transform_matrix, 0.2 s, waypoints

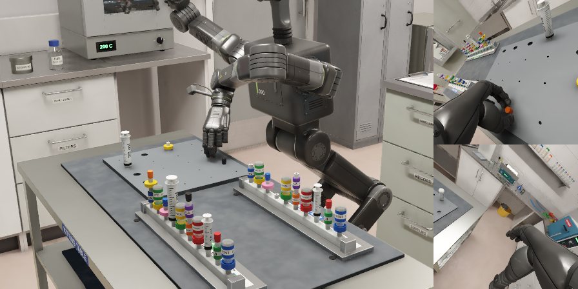R 370 -396 1272, 0 0 -100, 100 0 0, 96, tips 15 -12 123, 21 106 124, 4 106 125, -13 107 122, -28 104 102. L 387 119 891, -1 0 -100, -71 -70 1, 20, tips 15 -29 124, 23 -65 125, 7 -63 125, -10 -41 66, -21 -39 60. Base. Camera 1241 1654 1534, -46 -82 -33, -87 50 -2
right matrix: 0.001 1.000 -0.001 0.370 1.000 -0.001 0.001 -0.396 0.001 -0.001 -1.000 1.272; gripper: 0.096; thumb: 0.015 -0.012 0.123; index: 0.021 0.106 0.124; middle: 0.004 0.106 0.125; ring: -0.013 0.107 0.122; little: -0.028 0.104 0.102
left matrix: 0.704 -0.710 -0.007 0.387 -0.710 -0.704 0.000 0.119 -0.005 0.005 -1.000 0.891; gripper: 0.020; thumb: 0.015 -0.029 0.124; index: 0.023 -0.065 0.125; middle: 0.007 -0.063 0.125; ring: -0.010 -0.041 0.066; little: -0.021 -0.039 0.060
base: 0.000 0.000 0.000

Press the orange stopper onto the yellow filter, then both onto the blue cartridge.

right matrix: 0.001 1.000 0.000 0.370 1.000 -0.001 0.002 -0.396 0.002 0.000 -1.000 1.272
left matrix: 0.705 -0.710 -0.007 0.387 -0.710 -0.705 -0.001 0.119 -0.004 0.005 -1.000 0.891; gripper: 0.012; thumb: 0.015 -0.033 0.124; index: 0.023 -0.061 0.125; middle: 0.007 -0.058 0.125; little: -0.022 -0.039 0.059
